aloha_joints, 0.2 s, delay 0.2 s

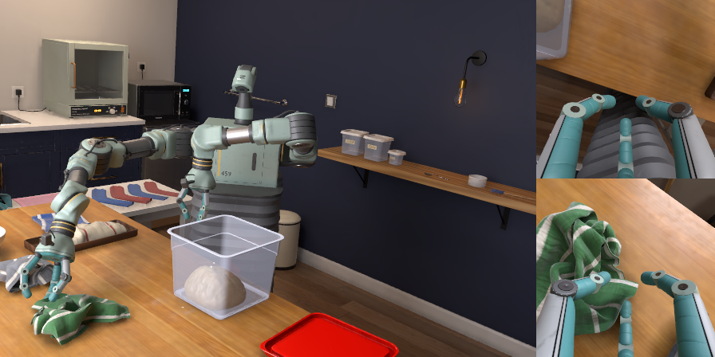R joints 91 40 -109 53 -107 47 -52, 761 -419 934, 61 -6 -79, -41 -88 -25, 50, tips 0 -33 147, 28 17 147, -28 17 147. L joints 113 -1 -99 104 -99 87 -7, 373 -111 1031, 5 -6 -100, 11 -99 7, 34, tips 0 25 147, 22 -12 147, -22 -13 146. Torso joints 365. Base. Camera 1942 76 1579, -97 1 -25, -1 100 9
[1.967, -0.023, -1.726, 1.813, -1.732, 1.520, -0.122, 0.24, 0.000, 0.025, 0.147, 0.022, -0.012, 0.147, -0.022, -0.013, 0.146, 1.590, 0.692, -1.902, 0.923, -1.868, 0.821, -0.908, 0.35, 0.000, -0.033, 0.147, 0.028, 0.017, 0.147, -0.028, 0.017, 0.147, 0.365, 0.000, 0.000, 0.000]

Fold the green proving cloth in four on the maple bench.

[1.967, -0.023, -1.726, 1.813, -1.732, 1.520, -0.122, 0.24, 0.000, 0.025, 0.147, 0.021, -0.013, 0.146, -0.021, -0.013, 0.146, 1.568, 0.629, -1.874, 0.790, -1.801, 0.842, -1.022, 0.29, 0.000, -0.029, 0.147, 0.026, 0.015, 0.147, -0.025, 0.015, 0.147, 0.365, 0.000, 0.000, 0.000]
